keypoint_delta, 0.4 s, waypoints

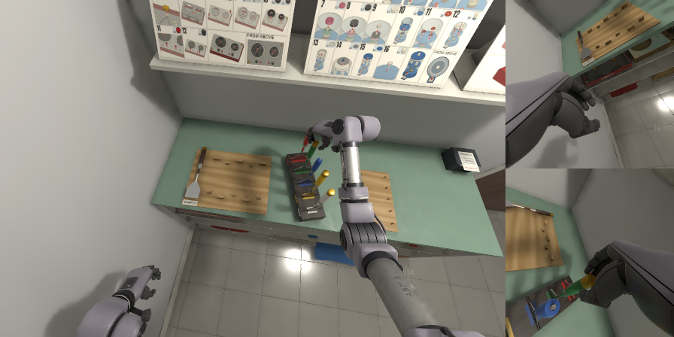R 258 671 439, 2 100 0, -62 1 78, 31, tips 15 24 124, 23 70 125, 5 70 125, -11 40 66, -27 38 59. L -339 779 -64, 3 98 -21, 7 -21 -98, 26, tips 15 -26 124, 22 -68 126, 5 -68 126, -11 -40 66, -27 -38 59. Base. Camera 993, 0 90 44, 100 0 0

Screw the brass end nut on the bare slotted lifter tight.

R503498500502501530489500471t500507500i500495500m500494501r500500500l500500500 L500500500499499495499501504t500500500i500500500m500500500r500500500l500500499 B500500500
